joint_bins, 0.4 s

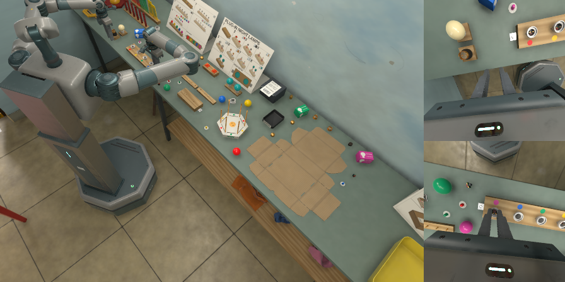R joints 79 43 -85 112 -98 91 -84, 558 -210 50, 0 0 -100, 46 89 -1, 15. L joints 96 31 -105 82 97 -79 18, 696 202 81, 0 0 -100, -53 -85 0, 29. Torso joints 638. Base. Camera -629 -972 1364, 50 16 -85, 32 -95 1

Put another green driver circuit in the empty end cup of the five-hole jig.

128 128 128 128 128 128 128 0 128 128 128 128 128 128 128 58 128 128 128 128
